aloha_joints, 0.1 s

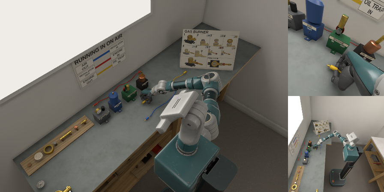R joints 67 66 -98 86 -108 22 -144, 577 -314 5, 0 24 -97, 100 0 1, 1, tips 18 35 106, 18 57 108, 6 45 62, -10 43 55, -22 42 50. Torso joints 760. Base. Camera -106 364 1227, 46 -45 -77, -72 -69 -3
[1.177, 1.146, -1.703, 1.509, -1.890, 0.390, -2.517, 0.02, 0.018, 0.035, 0.106, 0.018, 0.057, 0.108, 0.006, 0.045, 0.062, -0.010, 0.043, 0.055, -0.022, 0.042, 0.050, 0.760, 0.000, 0.000, 0.000]

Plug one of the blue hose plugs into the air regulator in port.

[1.175, 1.143, -1.713, 1.446, -1.754, 0.364, -2.664, 0.00, 0.019, 0.041, 0.103, 0.020, 0.049, 0.104, 0.006, 0.045, 0.062, -0.010, 0.044, 0.055, -0.022, 0.042, 0.050, 0.760, 0.000, 0.000, 0.000]
